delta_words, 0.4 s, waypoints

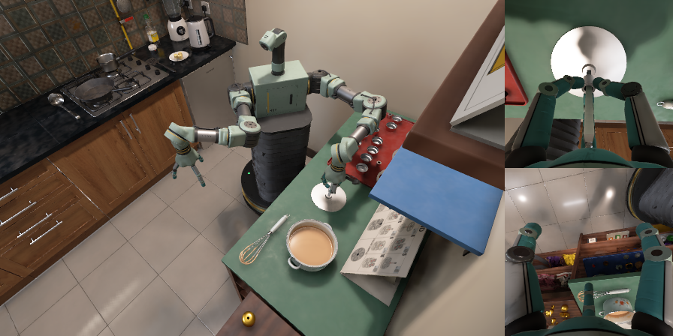R -321 881 708, 0 100 0, 98 0 18, 142, tips 0 -82 147, 71 41 147, -71 41 147. L 300 993 678, 0 100 0, -14 0 -99, 16, tips 0 15 145, 14 -8 146, -14 -8 145. Base. Camera 1069, -5 77 63, 100 6 0

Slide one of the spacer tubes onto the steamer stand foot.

R right 0 L right 0 open 5t500503500i502499500m497499500 B500500500
